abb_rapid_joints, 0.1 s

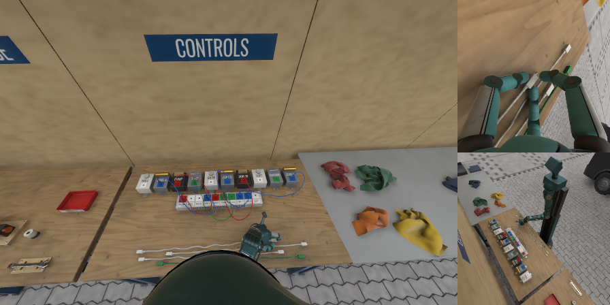R joints 35 -13 96 -3 -43 112, 293 -271 21, -11 -70 -71, -91 -21 35, 23, tips 0 -19 152, 18 10 153, -18 10 152. Torso joints 830. Base. Camera 109 -12 876, 69 -11 -72, -16 -99 0
MoveAbsJ [35.3,-12.8,96.0,-3.3,-43.4,111.7], vmax, fine, tool0;
g_MoveTo 23.4;
Set_thumb [0.0,-19.1,151.9];
Set_index [17.8,10.3,152.8];
Set_middle [-17.6,10.2,152.0];
Set_torso [829.7];
Set_base [0.0,0.0,0.0];

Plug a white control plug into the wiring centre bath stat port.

MoveAbsJ [35.8,-12.4,94.4,-2.8,-42.4,111.1], vmax, fine, tool0;
g_MoveTo 16.3;
Set_thumb [0.0,-16.6,152.4];
Set_index [14.0,8.0,152.7];
Set_middle [-14.7,8.8,152.2];
